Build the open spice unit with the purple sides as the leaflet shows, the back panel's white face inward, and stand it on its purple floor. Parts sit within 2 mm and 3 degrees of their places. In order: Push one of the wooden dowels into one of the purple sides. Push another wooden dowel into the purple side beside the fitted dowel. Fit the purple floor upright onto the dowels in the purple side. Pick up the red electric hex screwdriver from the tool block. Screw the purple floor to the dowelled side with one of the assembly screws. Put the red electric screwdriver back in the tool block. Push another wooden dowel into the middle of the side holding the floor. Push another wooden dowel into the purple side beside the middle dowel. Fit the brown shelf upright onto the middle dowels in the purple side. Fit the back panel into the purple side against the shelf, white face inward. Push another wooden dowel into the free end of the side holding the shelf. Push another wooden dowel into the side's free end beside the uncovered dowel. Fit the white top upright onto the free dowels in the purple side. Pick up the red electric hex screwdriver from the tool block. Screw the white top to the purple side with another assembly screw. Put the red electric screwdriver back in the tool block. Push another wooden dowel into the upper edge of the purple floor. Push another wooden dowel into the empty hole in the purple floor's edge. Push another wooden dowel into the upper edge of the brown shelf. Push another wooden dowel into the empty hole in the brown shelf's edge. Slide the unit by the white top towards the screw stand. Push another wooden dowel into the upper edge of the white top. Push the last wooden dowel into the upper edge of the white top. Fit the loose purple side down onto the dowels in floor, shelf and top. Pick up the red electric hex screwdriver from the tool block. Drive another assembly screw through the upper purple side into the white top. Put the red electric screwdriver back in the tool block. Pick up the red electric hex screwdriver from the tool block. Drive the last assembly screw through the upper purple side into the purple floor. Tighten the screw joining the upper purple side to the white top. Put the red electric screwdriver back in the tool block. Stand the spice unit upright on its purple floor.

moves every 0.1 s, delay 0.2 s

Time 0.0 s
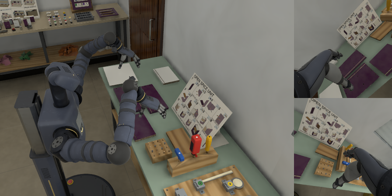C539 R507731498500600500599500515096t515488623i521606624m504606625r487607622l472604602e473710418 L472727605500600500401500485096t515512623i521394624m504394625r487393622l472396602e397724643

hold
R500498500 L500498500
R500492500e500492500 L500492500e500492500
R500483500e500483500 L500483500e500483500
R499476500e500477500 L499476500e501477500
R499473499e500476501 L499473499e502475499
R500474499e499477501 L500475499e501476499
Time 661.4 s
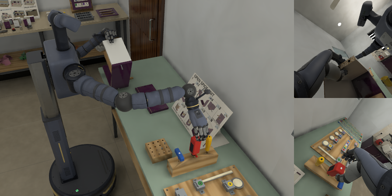C539 R566745481500600501546501411056t515513625i521584625m504585625r488588621l472589609e474705491 L437722676533537413487593535009t515467624i524443625m507443625r490457556l478458551e359766702

hold
hold
R499510498499502500500
R499520496499503501500
R499523496
R499522498
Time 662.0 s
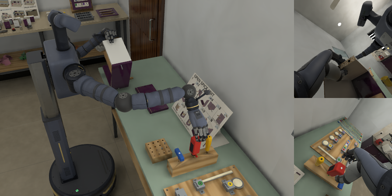C539 R566746480500600501546500411065t515507625i521587625m504587625r488588621l472589609e474706491 L437722676533537413487593535009t515467624i524443625m507443625r490457556l478458551e359766702

R499521499
R499521500
R500521500
R500519499
R500511499
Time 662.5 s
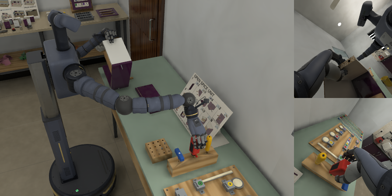C539 R566759479499600500544500410065t515507625i521587625m504587625r488588621l472589609e474710491 L437722676533537413487593535009t515467624i524443625m507443625r490457556l478458551e359766702

R499504499
hold
hold
Rt500504500i500496500m500496500r500496500l500497500
R500499500i500495500m500495500r500495500l500496500
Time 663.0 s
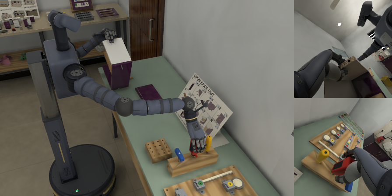C539 R566765479499600500544500410065t515507625i521587625m504587625r488588621l472589609e474712491 L437722676533537413487593535009t515467624i524443625m507443625r490457556l478458551e359766702

Rt500504500i500495500m500495500r500495500l500496500
Rt500504500i500495500m500495500r500495500l500496500
Rt500504500i500495500m500495500r500495500l500496500
Rt500504500i500495500m500495500r500495500l500496500
Rt500504500i500495500m500495500r500495500l500496500
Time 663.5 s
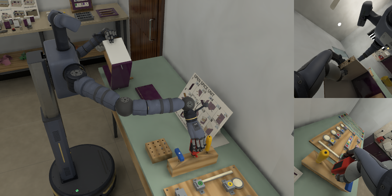C539 R566765479499600500544500410053t515512625i521580625m504581625r488581621l472583609e474712491 L437722676533537413487593535009t515467624i524443625m507443625r490457556l478458551e359766702

Rt500504500i500495500m500495500r500495500l500496500 Lt507453472m498522488
Rt500504500i500495500m500495500r500495500l500496500
Rt500504500i500495500m500495500r500495500l500496500
Rt500505500i500495500m500495500r500495500l500496500
Rt500509498i500496499m500498499r500494500l500493500
